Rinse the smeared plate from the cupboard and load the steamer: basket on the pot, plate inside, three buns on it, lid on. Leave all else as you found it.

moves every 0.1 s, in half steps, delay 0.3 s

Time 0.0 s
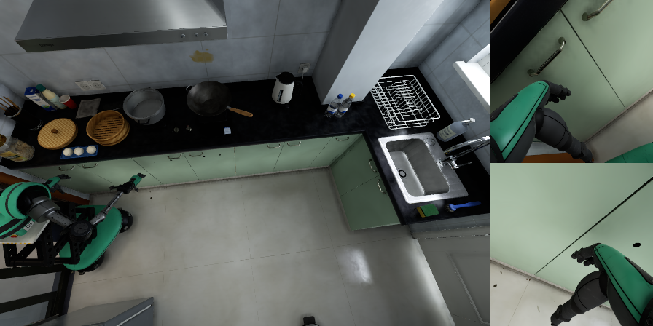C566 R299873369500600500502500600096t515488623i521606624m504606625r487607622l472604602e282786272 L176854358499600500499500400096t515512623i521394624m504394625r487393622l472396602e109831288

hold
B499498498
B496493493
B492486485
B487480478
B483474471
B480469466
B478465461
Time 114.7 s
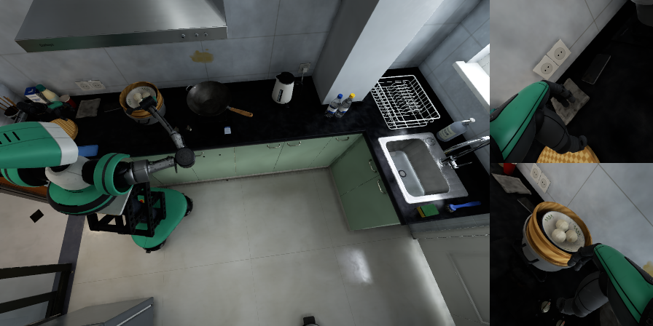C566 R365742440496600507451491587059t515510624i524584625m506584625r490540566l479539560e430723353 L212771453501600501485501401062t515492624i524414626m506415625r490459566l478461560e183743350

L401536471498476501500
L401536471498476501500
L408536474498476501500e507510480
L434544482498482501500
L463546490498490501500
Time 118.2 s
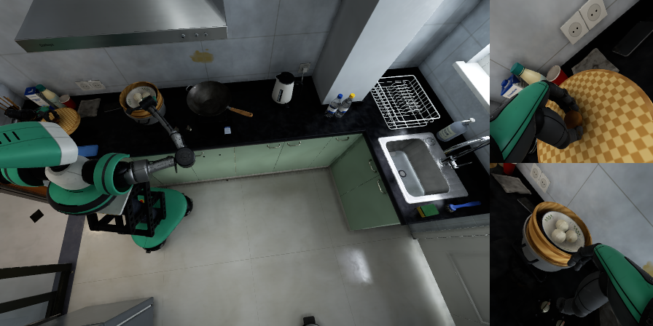C566 R365742440496600508451491587059t515510624i524584625m506584625r490540566l479539560e430723353 L192776449499600500510500401026t515476624i524437625m506433626r490457556l478458551e186749343

L586448521502512499500
L576454518500510497500t500489498i499503499e505478551
L576452521500510497500t500490498e526530565
L588450524502512499500m500507497e544546582
L593446525500514500500
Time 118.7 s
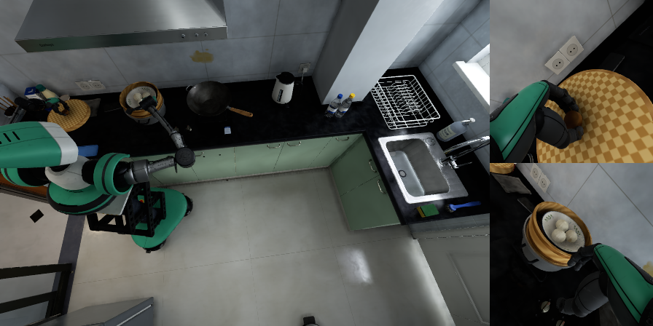C566 R365742440496600507451491587059t515510624i524584625m506584625r490540566l479539560e430723353 L216763455499600500498500400026t515476624i524437625m506433626r490457556l478458551e182733355

L596442526500514500500
L598446524502514499500e553504585
L598450524502514499500e556494578
L598460524502514499500t499488498
L602466526502514499500
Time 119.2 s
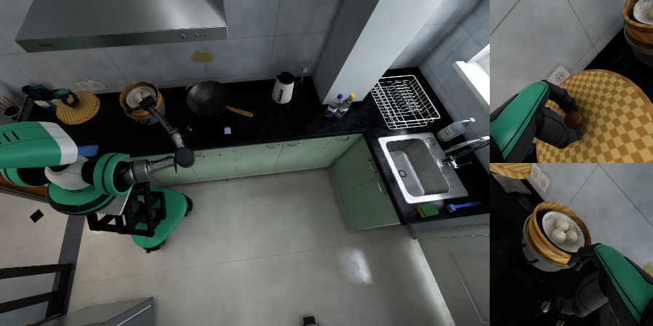C566 R365742440496600507451492587059t515510624i524584625m506584625r490540566l479539560e430723353 L239750461500600499487499401026t515476624i523437625m506433626r490457556l478458551e193741376

L605476527500514500500
L605484527500516500500t500489498
L606492526502516499500t500491498m500507498
L606498526502514499500t500492498i500502499m500506498
L606500528503514500500
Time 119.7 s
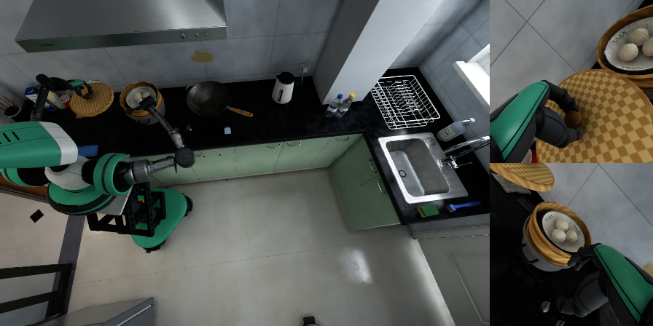C566 R365742440496600507451491587059t515510624i524584625m506584625r490540566l479539560e430723353 L267740468500600499474499403026t515476625i523437625m506433626r490457556l478458551e210739396

L606502528502516499500t500492498
L606502526502516499500t500490498i499503500m500507498
L606502526502514499500t500488497i499504499m500508497
L606502528502514499500t500487497i499505499m500509497
L606504528502514499500
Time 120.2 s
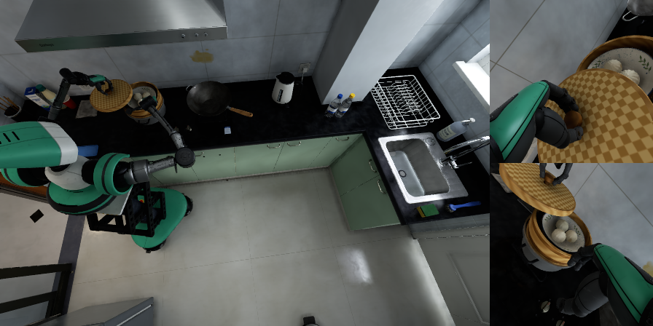C566 R365742440496600507451491587059t515510624i524584625m506584625r490540566l479539560e430723353 L296740476500600499460499408027t515476625i524436624m506433626r490457556l478458551e231736407

L595506524502514499500t500488497i500504499m500508497
L576510518502510499500
L547510513502506499500t500489498
L518504507t500490498i499503499
L501500502
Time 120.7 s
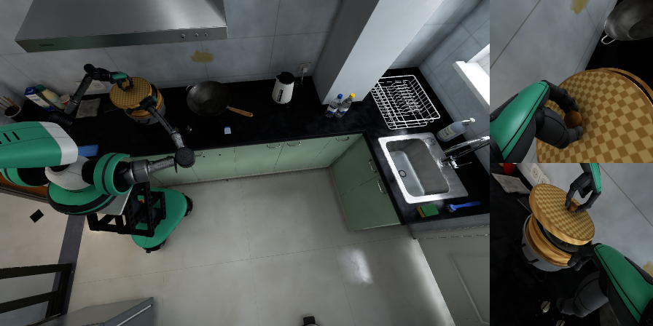C566 R365742440496600507451491587059t515510624i524584625m506584625r490540566l479539560e430723353 L324741483499600499448499415026t515476624i523437625m506433626r490457556l478458551e254729412

Lm500507498
hold
hold
L499504498502500499500
L498510494
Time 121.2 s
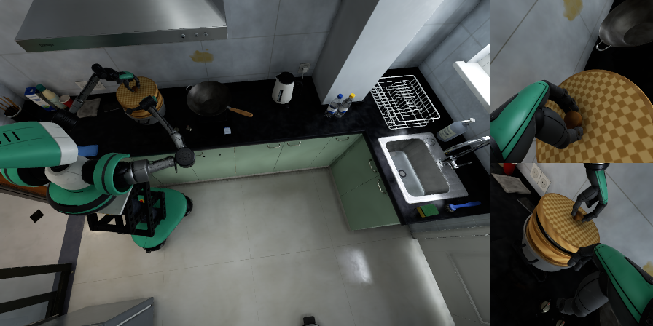C566 R365742440496600507451491587059t515510624i524584625m506584625r490540566l479539560e430723353 L330743485500600500446500416026t515476624i523437625m506433626r490457556l478458551e260727412

L496514495
L499514498
L500516500
L500516500t500490498
hold
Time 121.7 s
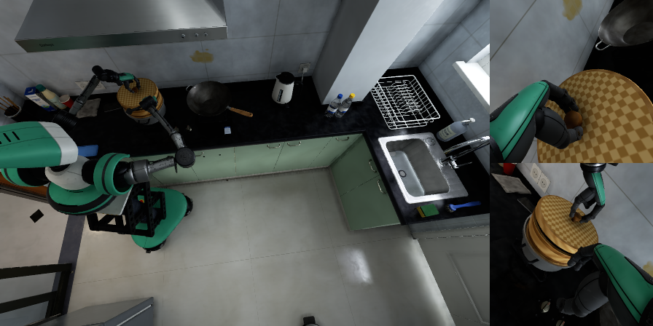C566 R365742440496600507451491587059t515510624i524584625m506584625r490540566l479539560e430723353 L330745484500600501446501416026t515476624i523437625m506433626r490457556l478458551e258730411

L499502498t500491498
hold
hold
Lt500493499i500502499m500505498
Lt500497500i500501500m500502500
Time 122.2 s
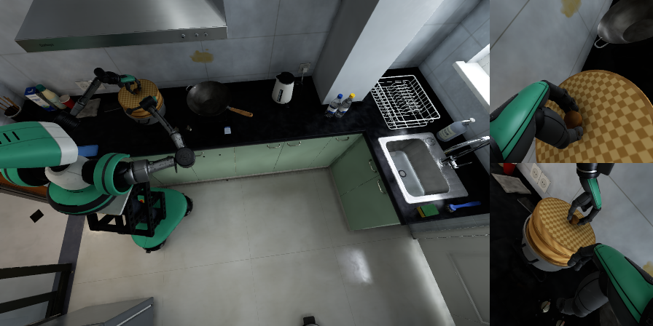C566 R365742440496600507451491587059t515510624i524584625m506584625r490540566l479539560e430723353 L330748484500600501446501416026t515476624i523437625m506433626r490457556l478458551e258731411

Lt500501500i500499500m500499500
Lt500501500i500499500m500499500
Lt500502500i500498500m500498500
Lt500502500i500497500m500498500
L500500500t500505499i500493500m500493499r500501501l500501501
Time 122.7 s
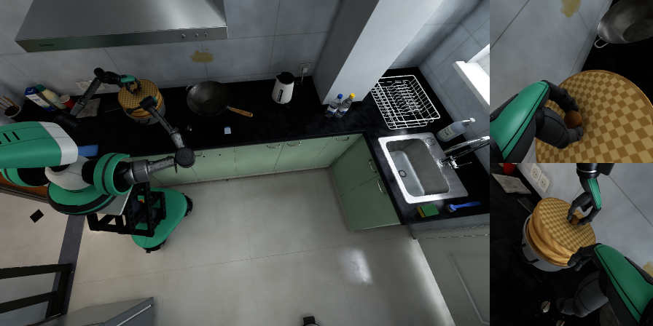C566 R365742440496600507451491587059t515510624i524584625m506584625r490540566l479539560e430723353 L330748484500600501446501416028t515477625i524436625m506432626r490457556l478458551e258731411

Lt500506499i500490500m500491499r500500503l500500503
Lt500504500i500491500m500494499r500501504l500501504
Lr500503504l501503504
L500494500r500502505l501502505
L499468498r500500504
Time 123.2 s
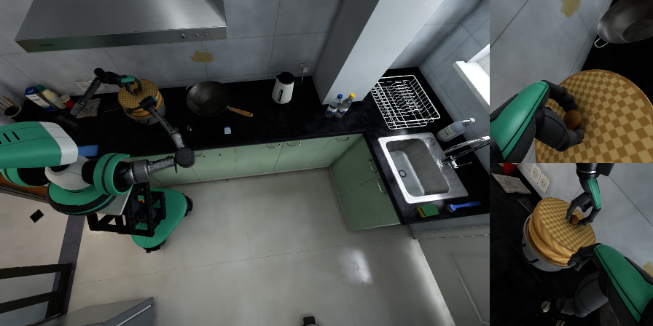C566 R365742440496600507451491587059t515510624i524584625m506584625r490540566l479539560e430723353 L330748484500600501446501416041t515482624i524428625m506425625r490458557l478459552e258731411

L495442494r500499503e498468507
L478436474502498499500r500500502l500500502e472480506
L458448454503496498500
L442460439505494496500r500501501
L433472430506494495500
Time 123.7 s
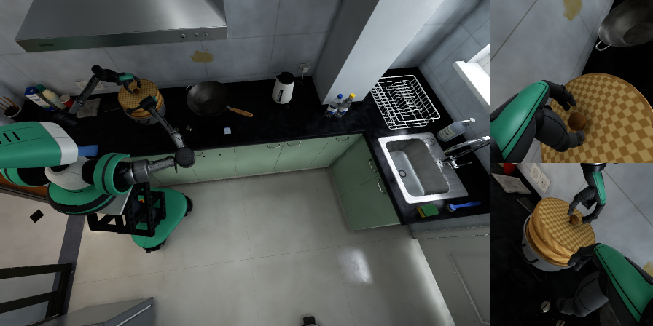C566 R365742440496600507451491587059t515510624i524584625m506584625r490540566l479539560e430723353 L330742484500600501446501416046t515484624i524423625m506423625r490459564l479461559e258728412

L432478426506494495500
L433480427506494498500
L443482437504494499500
L456486451502496499500
L477492472
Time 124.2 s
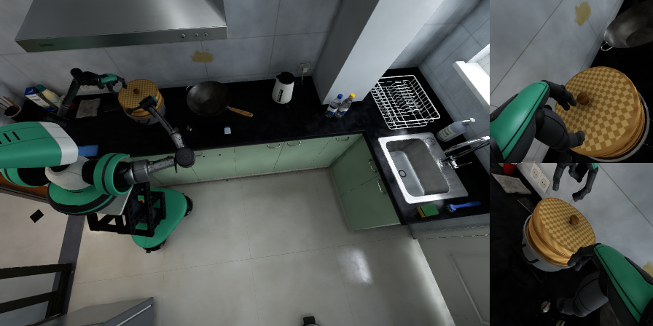C566 R365742440496600507451491587059t515510624i524584625m506584625r490540566l479539560e430723353 L315732468504600507450508414046t515484624i524423625m506423625r490460566l478461560e240734410

L491498492
hold
hold
hold
L500498497
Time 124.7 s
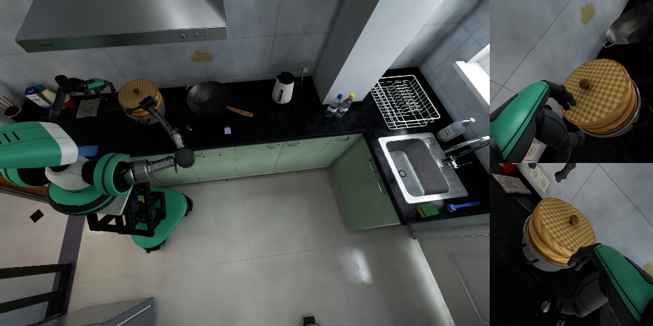C566 R365742440496600507451491587059t515510624i524584625m506584625r490540566l479539560e430723353 L306729458505599510453511412046t515484624i524423625m506423625r490460566l478461560e231737407

hold
hold
L500500500
hold
hold
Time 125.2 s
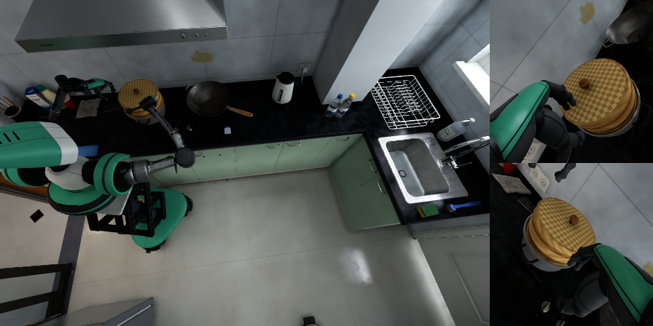C566 R365742440496600508451491587059t515510624i524584625m506584625r490540566l479539560e430723353 L306728458505599509453510412046t515484624i524423625m506423625r490460566l478461560e231737407

hold
hold
hold
hold
hold
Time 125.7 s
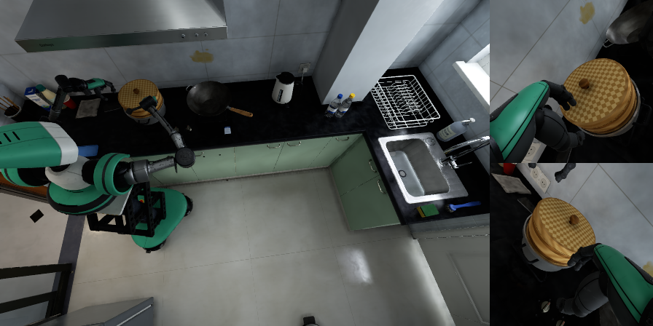C566 R365742440496600507451491587059t515510624i524584625m506584625r490540566l479539560e430723353 L306729458505599509453510412046t515484624i524423625m506423625r490460566l478461560e231737407

hold
hold
hold
hold
hold
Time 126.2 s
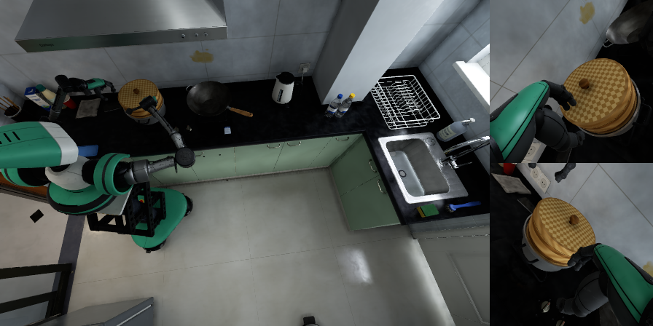C566 R365742440496600507451491587059t515510624i524584625m506584625r490540566l479539560e430723353 L306729458505599509453510412046t515484624i524423625m506423625r490460566l478461560e231737407

done
